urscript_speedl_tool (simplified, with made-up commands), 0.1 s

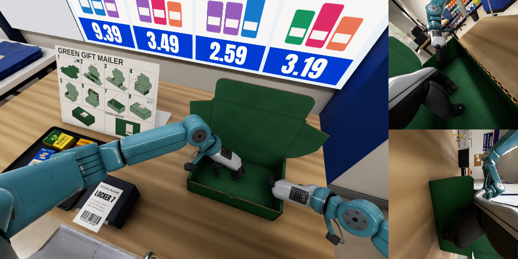R 255 565 259, 3 72 69, -98 -12 18, 4, tips 16 25 123, 21 44 123, 5 44 124. L 105 579 289, 0 100 0, -99 0 17, 37, tips 16 -23 124, 21 -75 125, 4 -75 125. Base. Head 19 50. Camera 596, 0 77 64, 100 0 0

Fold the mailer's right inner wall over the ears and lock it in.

right: speedl(in_tool([-0.002, -0.004, 0.003, 0.14, 0.01, -0.11]), a=5)
right: rq_move(255)
right: set_thumb([0.000, 0.000, 0.000])
right: set_index([0.000, 0.000, 0.000])
right: set_middle([0.000, 0.000, 0.000])
left: speedl(in_tool([0.000, 0.000, 0.000, 0.00, 0.00, 0.00]), a=5)
left: rq_move(148)
left: set_thumb([0.000, 0.000, 0.000])
left: set_index([0.000, 0.000, 0.000])
left: set_middle([0.000, 0.000, 0.000])
set_base([0.001, -0.003, -0.01])
set_head([0.00, 0.00])
